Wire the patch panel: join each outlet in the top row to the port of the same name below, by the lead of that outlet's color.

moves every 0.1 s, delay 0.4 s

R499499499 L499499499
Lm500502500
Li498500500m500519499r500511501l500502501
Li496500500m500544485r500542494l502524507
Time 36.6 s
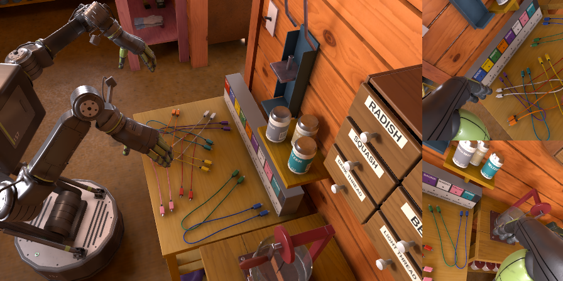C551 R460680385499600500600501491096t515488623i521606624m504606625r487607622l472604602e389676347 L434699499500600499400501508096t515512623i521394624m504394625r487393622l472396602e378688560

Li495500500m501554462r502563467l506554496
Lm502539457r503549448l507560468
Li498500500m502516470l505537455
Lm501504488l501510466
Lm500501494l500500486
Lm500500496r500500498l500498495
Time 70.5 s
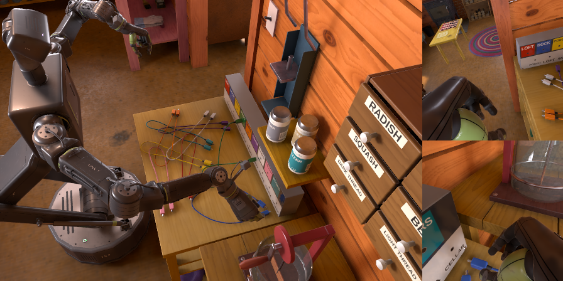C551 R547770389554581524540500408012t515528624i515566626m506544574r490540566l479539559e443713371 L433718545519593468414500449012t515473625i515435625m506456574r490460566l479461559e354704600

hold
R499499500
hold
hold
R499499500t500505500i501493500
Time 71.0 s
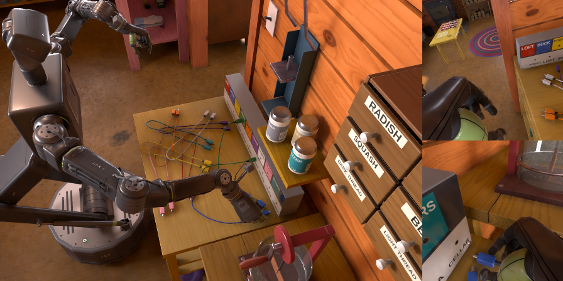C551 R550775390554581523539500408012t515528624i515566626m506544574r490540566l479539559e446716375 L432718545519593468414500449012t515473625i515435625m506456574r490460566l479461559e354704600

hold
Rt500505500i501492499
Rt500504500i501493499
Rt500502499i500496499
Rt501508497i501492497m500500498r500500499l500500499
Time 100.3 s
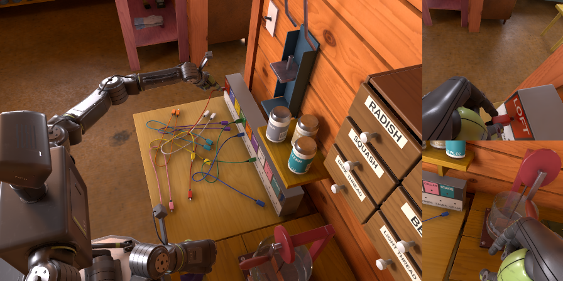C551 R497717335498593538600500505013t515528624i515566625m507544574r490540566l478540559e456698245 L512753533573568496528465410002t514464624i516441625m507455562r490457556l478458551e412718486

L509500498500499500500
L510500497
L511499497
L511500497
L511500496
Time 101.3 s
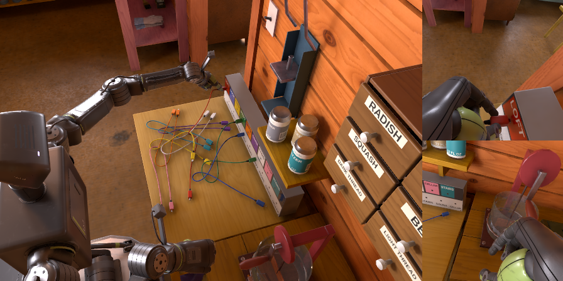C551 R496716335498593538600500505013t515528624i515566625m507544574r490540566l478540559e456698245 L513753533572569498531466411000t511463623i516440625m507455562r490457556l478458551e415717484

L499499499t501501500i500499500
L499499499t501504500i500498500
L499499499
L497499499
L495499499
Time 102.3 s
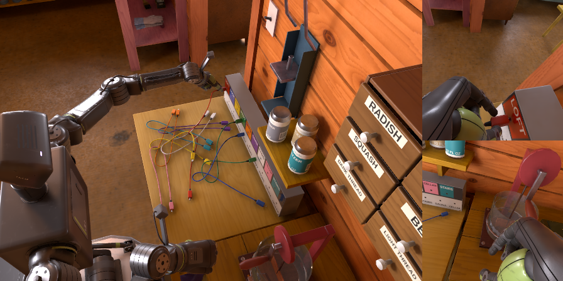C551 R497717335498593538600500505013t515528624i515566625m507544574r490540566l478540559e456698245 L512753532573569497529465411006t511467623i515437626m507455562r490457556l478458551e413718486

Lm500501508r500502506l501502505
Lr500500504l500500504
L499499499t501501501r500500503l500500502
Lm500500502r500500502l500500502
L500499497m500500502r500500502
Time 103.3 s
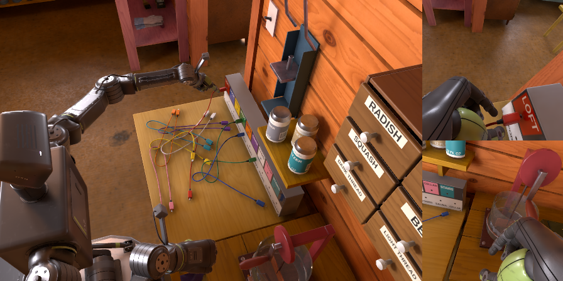C551 R497717335498593538600500505013t515528624i515566625m507544574r490540566l478540559e456698245 L508753531573569497530465411007t514469625i515438626m507456572r490459564l478460558e407718488

Lt501494500i501506500
L500499500t501490498i501508498m500500499l500500499
Lt500495500i500504500m499500500l500499500
L501498500t501489496i501510496m500500499r500500499l500500499
L501497500t500501500i500499500m500500501r500501500l500500501
L502496500t500503501i500497501
L503496500r500500501
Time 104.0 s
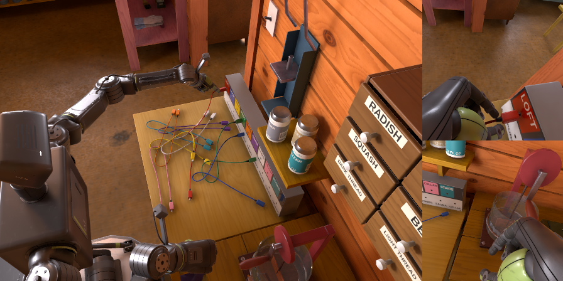C551 R497717335498593538600500505013t515528624i515566625m507544574r490540566l478540559e456698245 L508753530573569497530465411000t515464624i516443625m507457574r490459566l479461560e408718488

L507496500
L511497499i500499501
L511497498
Li501504500
Li501507499
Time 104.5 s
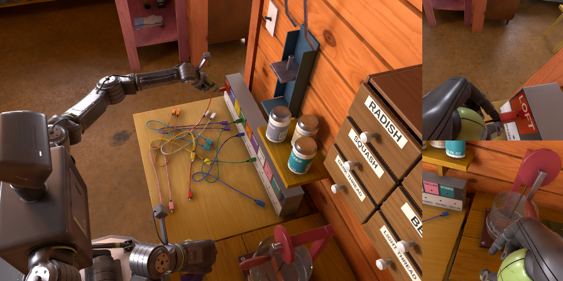C551 R497717335498593538600500505013t515528624i515566625m507544574r490540566l478540559e456698245 L509753531572569498530466411000t515462624i516444625m506456575r490460566l478461560e409718487

Li502509498
Li502511497
Li502512496
Li502513496
Li503514496
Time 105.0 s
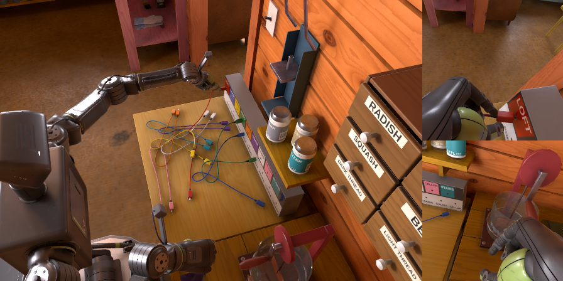C551 R496716336498593538600500505013t515528624i515566625m507544574r490540566l478540559e456698245 L510752532572570498531466411002t515463625i515436628m506456575r490460566l478461560e411718486

Li503514496
Li503515495
Li503515495
Li503516495
L509497494t500505500i502510495
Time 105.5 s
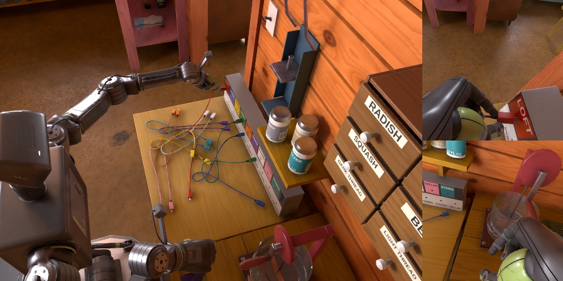C551 R496716336498593538600500505013t515528624i515566625m507544574r490540566l478540559e456698245 L510752532572570499532466411001t515463625i515438627m506456575r490460566l478461560e411718486

L504499497i502508496
L499501500e493497504
L496504502i501503498e492498504
L496504503i500499500
L496503503i499496501
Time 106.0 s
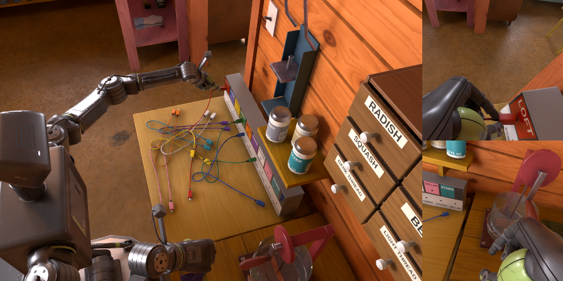C551 R496716336498593538600500505013t515528624i515566625m507544574r490540566l478540559e456698245 L509752532572570499532466411000t515464625i516442625m506456575r490460566l478461560e411718487

Li498492503
Li498492503
hold
hold
hold
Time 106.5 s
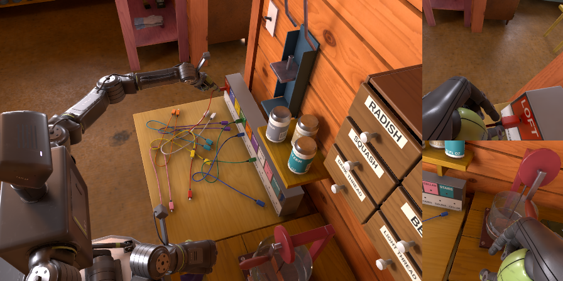C551 R497717335498593538600500505013t515528624i515566625m507544574r490540566l478540559e456698245 L509754533573569497529465411002t515468625i517446622m506456575r490460566l478461560e408717488

L500496495
L500494491
L500494494
hold
hold
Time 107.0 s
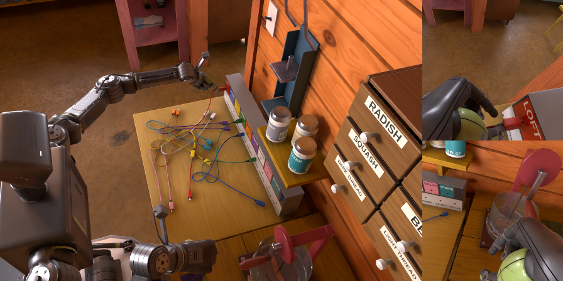C551 R497717335498593538600500505013t515528624i515566625m507544574r490540566l478540559e456698245 L508754533573569497530465411006t515468625i515439625m506456575r490460566l478461560e408717488

L499499499
hold
Lt500495500i501504501
L500499500
L501499500t500494499i500504499m500500499l501500499
L502499499t500498499i500502499
L502498498
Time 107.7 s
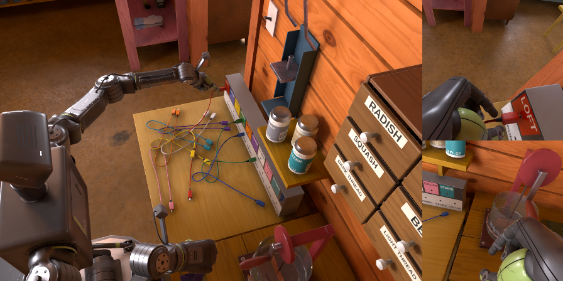C551 R497717335498593538600500505013t515528624i515566625m507544574r490540566l478540559e456698245 L508753531573569497529465411006t515468625i515439625m506456575r490460566l478461560e407717488

L502497498t500501500
L504497498
L507497498
L510497499
hold
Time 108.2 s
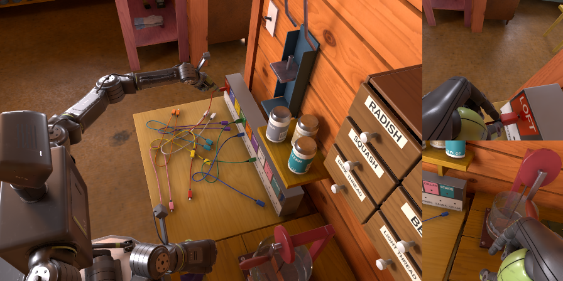C551 R497717335498593538600500505013t515528624i515566625m507544574r490540566l478540559e456698245 L509753531573569497529465411000t515463624i516444625m506456574r490460566l479461559e408717488

L508499497i500501500
Li500502500
hold
Li501503500
L507500497t500505500i500499499
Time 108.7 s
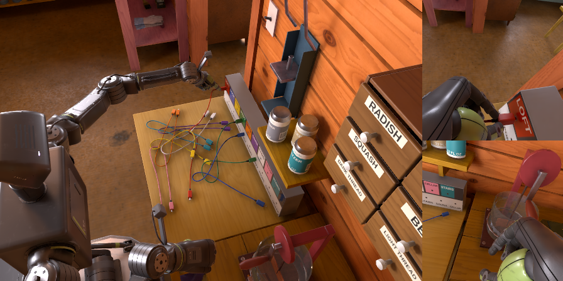C551 R496716336498593538600500505013t515528624i515566625m507544574r490540566l478540559e456698245 L510752532572569498531466411000t515463624i516442626m506456574r490460566l479461559e411717487

L502500498i500498499
L497500499
L494502500
L493502500i500499500
hold
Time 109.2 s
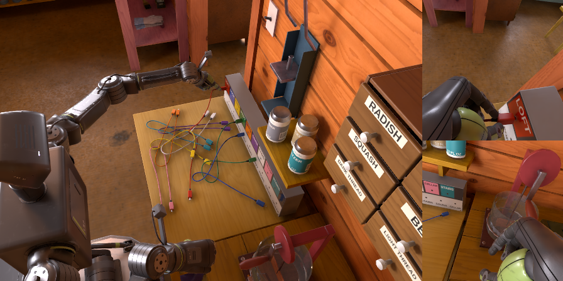C551 R496716335498593538600500505013t515528624i515566625m507544574r490540566l478540559e456698245 L510752532572569498531466411003t515466624i515440626m506456574r490460566l479461559e411717487

L497498499
hold
hold
hold
hold
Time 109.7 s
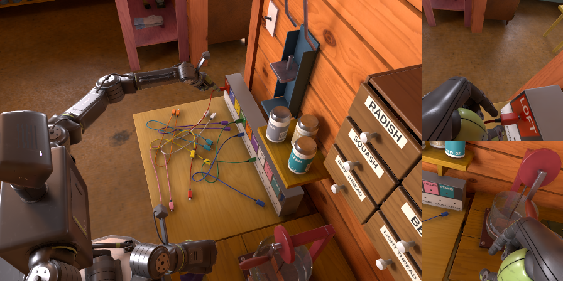C551 R497717335498593538600500505013t515528624i515566625m507544574r490540566l478540559e456698245 L508753531573569497529465411006t515468624i516438625m506456574r490460566l479461559e408717488

L500499499
L500500499
hold
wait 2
Lt500496500i500504500
L501499499
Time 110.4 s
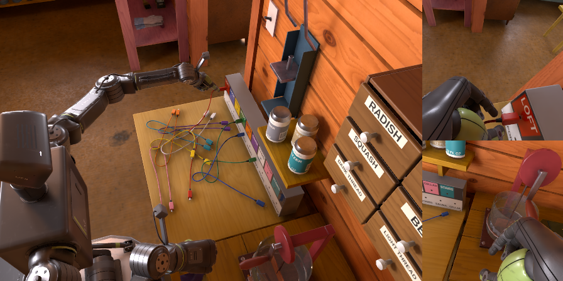C551 R497717335498593538600500505013t515528624i515566625m507544574r490540566l478540559e456698245 L508753531573569497529465411006t515468624i516438625m506456574r490460566l479461559e407717488

Li501504500
L502498499t500497499i501504499
L503497498t501487496i502514495m500500498r500500498l500500498
L504496497t500496499i500505499m499500500r500500499l500501500
L507496498t501487495i502514494m500500498r500500498l500500499
L511496498t503476489i505525487m500500497r500500497l500500497
L511497498t503476488l501500497
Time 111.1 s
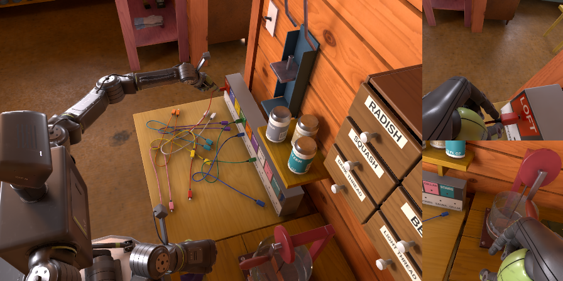C551 R497717335498593538600500505013t515528624i515566625m507544574r490540566l478540559e456698245 L509753531573569497530465411000t515464624i516443625m506456574r490460566l479461559e408718488

Lt503479490i505522488m500500497r500500497l501499498
Lt502483493i504518492m500500497r500500497l501499498
Lt501489496i502514495m500500497l500500498
L508500497t501491497i502511496r500500498l500500498
L503500498t500496498i501506497m500500501r500499500l501500500
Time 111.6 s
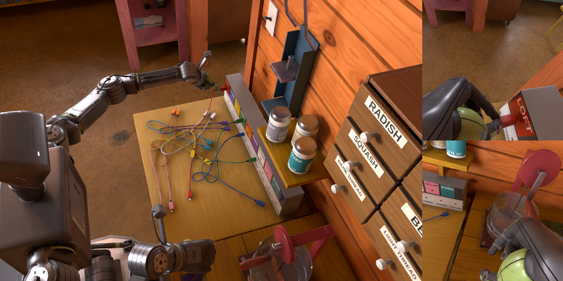C551 R496716335498593538600500505013t515528624i515566625m507544574r490540566l478540559e456698245 L510752531572569498531466411000t516458623i517447624m506456570r490460562l479461556e411717487

L498499498t500504501i500498500m500501503r500500502l501501502
L497498496t499509502i499492501m500502504r500499505l500501506
L497497495t499509502i499491501m500501504
L497498496i499492501r500499503
Lm500499502r500500502
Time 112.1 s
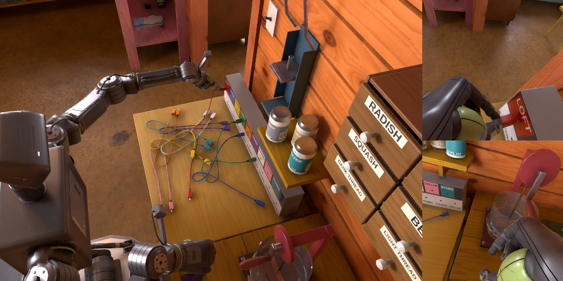C551 R496716335498593538600500505013t515528624i515566625m507544574r490540566l478540559e456698245 L510751531572569498530466411000t516458623i516447625m506456567r490460559l479460554e410717487

Li499499500
Li500501500m500499501r500501501
hold
hold
L500499499
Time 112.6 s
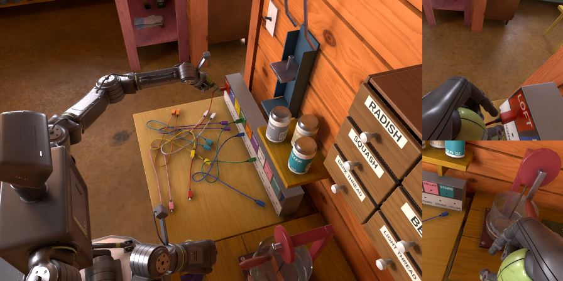C551 R497717335498593538600500505013t515528624i515566625m507544574r490540566l478540559e456698245 L509751530573569497529465411006t515468625i515437626m506457573r490459565l479461559e408717488

hold
L500499498
hold
L499499499
hold
Lt500495500i500505500
L500499500t501491497i501509497m500500499r500500499l500500499
Lt500496500i500504500m500500501r499500500l501500500
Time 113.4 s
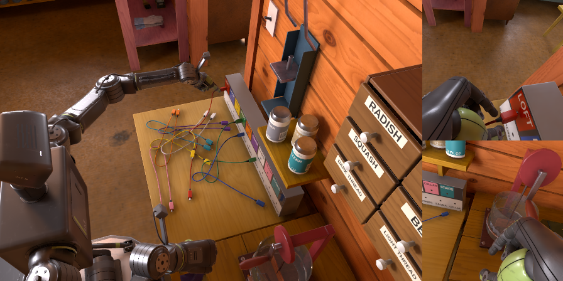C551 R497717335498593538600500505013t515528624i515566625m507544574r490540566l478540559e456698245 L509751529573569497530465411006t515468625i516438626m506456574r490460566l479461560e408717488

L501499501t501490497i502510497m500500499r500500499l500500499
L501500502t502480492i504519491m500500497r500500497l500500498
L502500502t499503501i499497501m500500501r500500501l500500501
L503500502t499505502i499495502m500500502
L507498501i499494502m500500502r500500502
L511498500
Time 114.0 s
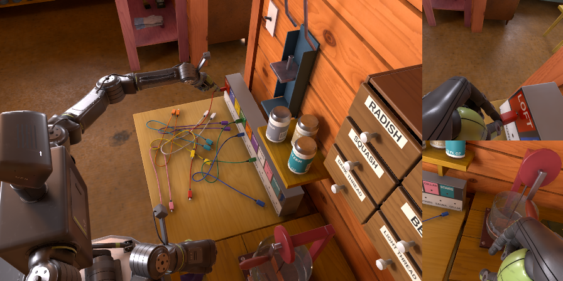C551 R497717335498593538600500505013t515528624i515566625m507544574r490540566l478540559e456698245 L509752530573569497529465411000t516459623i517448624m506456573r490460565l479461559e408717488

L511497498
hold
Li501504500
Li501506499
Li501508498
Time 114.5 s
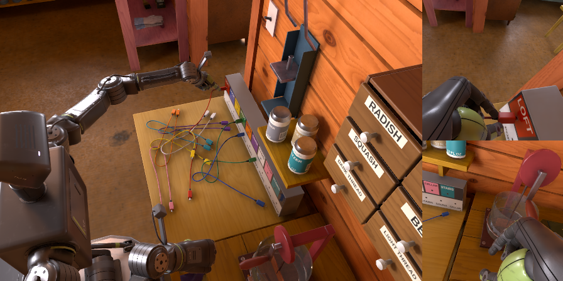C551 R496716336498593538600500505013t515528624i515566625m507544574r490540566l478540559e456698245 L510752532572570498531466411000t515463625i515439626m506456574r490460566l479461560e411717487

L506499498t500505500i501504498
L500500500i501504497
L496501502i501504497
L494503503
L494503503
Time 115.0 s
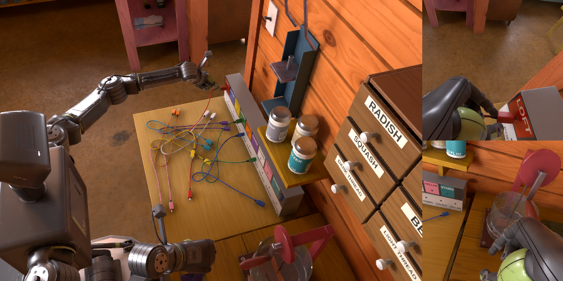C551 R496716336498593538600500505013t515528624i515566625m507544574r490540566l478540559e456698245 L510752532572570499531466411002t515463625i515437627m506456574r490460566l479461560e411717486

Li500499501
Li499497502
hold
hold
Lt501504500i500496500
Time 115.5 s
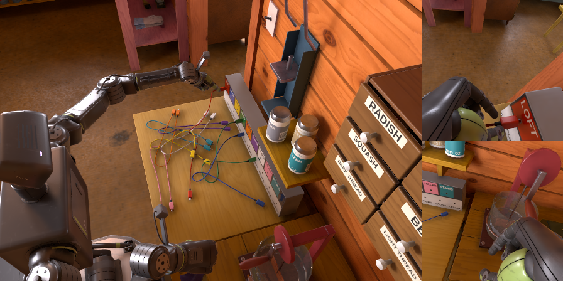C551 R497717335498593538600500505013t515528624i515566625m507544574r490540566l478540559e456698245 L508754533573569497530466411005t514468625i516441624m506456574r490460566l479461560e408718488

hold
hold
hold
hold
hold
L498498499
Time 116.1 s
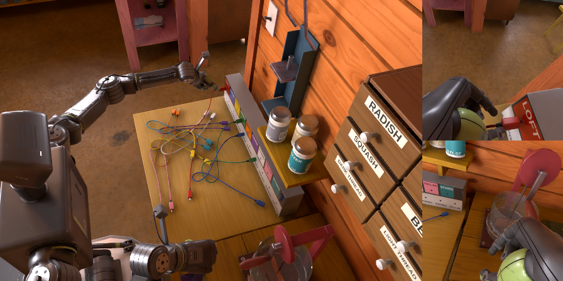C551 R497717335498593538600500505013t515528624i515566625m507544574r490540566l478540559e456698245 L508753533573569497529465411010t515471625i515436625m506456574r490460566l479461560e408718488

L497497499
hold
hold
L499498500
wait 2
L500499495
L502500492
L502500494
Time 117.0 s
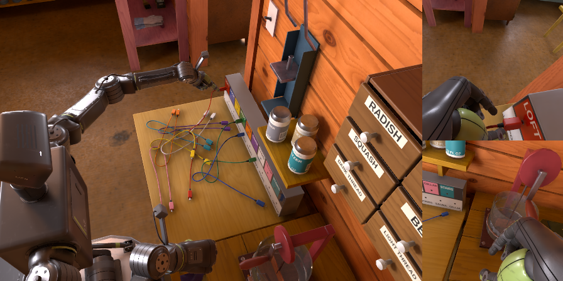C551 R497717335498593538600500505013t515528624i515566625m507544574r490540566l478540559e456698245 L507753533573569497529465411012t515472625i515435626m506456574r490460566l479461560e407718488

hold
L499498499
hold
Lt500493500i500505500
hold
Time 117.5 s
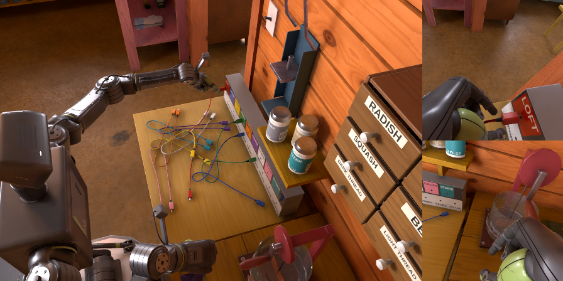C551 R497717335498593538600500505013t515528624i515566625m507544574r490540566l478540559e456698245 L508753531573569497529465411012t515472625i515435626m506456574r490460566l479461560e407718488

Lt499493500i500506500
Lt500496499i501504499
Lt501486495i502514495m500500498r500499498l500500498
Lt501493498i501507498m500500499r500500499l500500499
Lt502484494i503514494m500500497r500500498l500499498
Lt501493498i501506498m500500497r500500497l501499497
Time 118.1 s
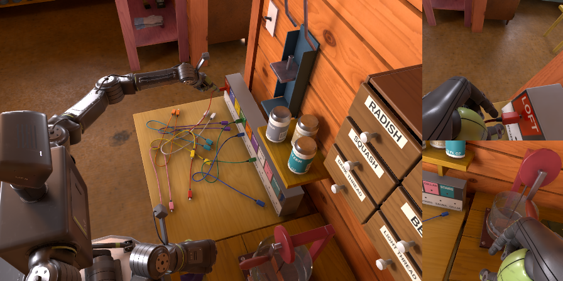C551 R497717335498593538600500505013t515528624i515566625m507544574r490540566l478540559e456698245 L508753531573569497529465411002t515465625i516441626m506456574r490460566l479461560e407718488

Lt500502501i499498501m500500497
L500499500t499506501i498493502m500500503r500500502l500501502
L501499500t499505501i499496502m500501503r500500502l500501503
L501498499m500500503r500500502l500500502
L502497498r500500501l500500501e503495500
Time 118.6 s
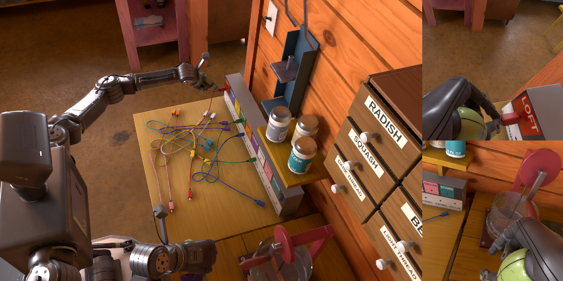C551 R497717335498593538600500505013t515528624i515566625m507544574r490540566l478540559e456698245 L508753531573569497529465411000t516458623i517447624m506456571r490460563l479460557e407718488

L503496497
L504496497
L506497498i500501499
L507497499
L507497499i500502499
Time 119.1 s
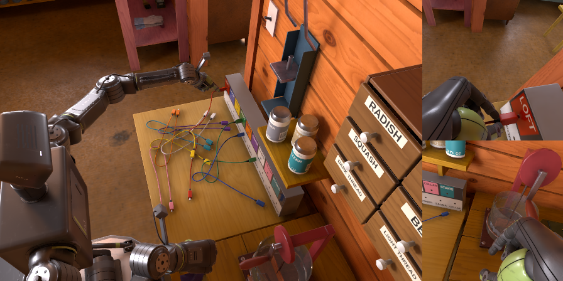C551 R497717335498593538600500505013t515528624i515566625m507544574r490540566l478540559e456698245 L509753531573569498530466411000t515463624i516442626m506456574r490460565l479461559e408717488

hold
Li500503500
hold
Li500504499
Li501504499
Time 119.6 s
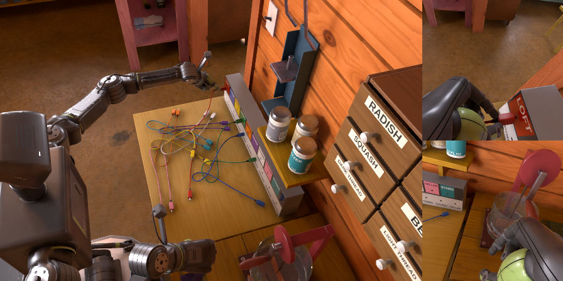C551 R496716336498593538600500505013t515528624i515566625m507544574r490540566l478540559e456698245 L510752531572569498531466411000t515463624i516441626m507456574r490460566l479461559e410717487

L508500496
L509500495
L510500495i501504499
L511500495
hold
Li501504499
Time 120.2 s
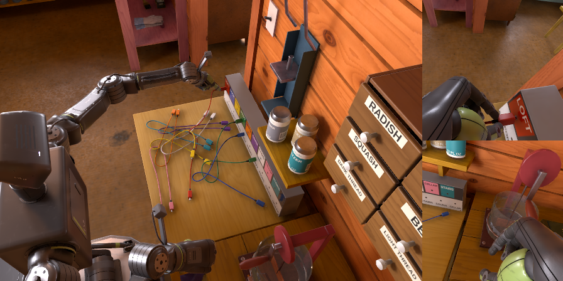C551 R496716335498593538600500505013t515528624i515566625m507544574r490540566l478540559e456698245 L510752531572569498531466411000t515463624i516442626m507456574r490460566l479461559e411717487

hold
hold
Li501505499
L500499498t501499500
Li500505498
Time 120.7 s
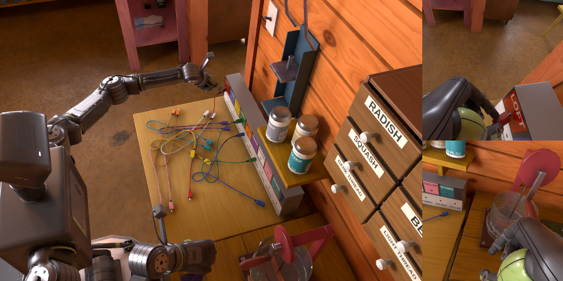C551 R497717335498593538600500505013t515528624i515566625m507544574r490540566l478540559e456698245 L513752530572569498530466411000t515464624i516442626m507456574r490460566l479461559e413717486

Lt500506500i499498498
L500499499t500507500i499496498
L500499500i499496499
L499500501t500502500i499496499
L499500501i499497500
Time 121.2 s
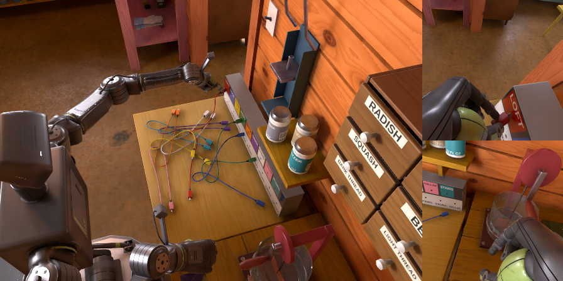C551 R497717335498593538600500505013t515528624i515566625m507544574r490540566l478540559e456698245 L513752530573569498530466411000t515464624i516443626m507456574r490460566l479461559e413717486

L499500501t500499500
Li499498501
L499500500i499499501
hold
hold
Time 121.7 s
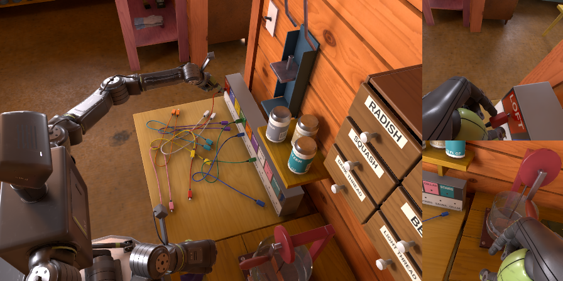C551 R497717335498593538600500505013t515528624i515566625m507544574r490540566l478540559e456698245 L513753531573569497529465411009t515470624i515438624m507456574r490460566l479461559e413717486

hold
Lt500496500i500503500
L499500500
Lt500496500i501504500
L500499500t500496500i501504500
L500498500t500496500i501504500
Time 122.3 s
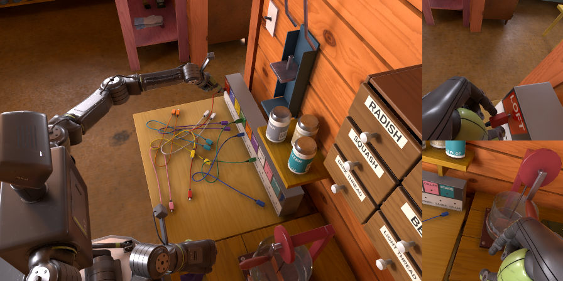C551 R497717335498593538600500505013t515528624i515566625m507544574r490540566l478540559e456698245 L513753531573569497529465411009t515469624i515436625m507456574r490460566l479461559e413717486

L501496501t500496500i500504500
Lt500496500i500505500
L502497500t500496500i500505500
L503498499t500499499i500502499
L504498498t501488495i502513494m500500499r500500499l500500499
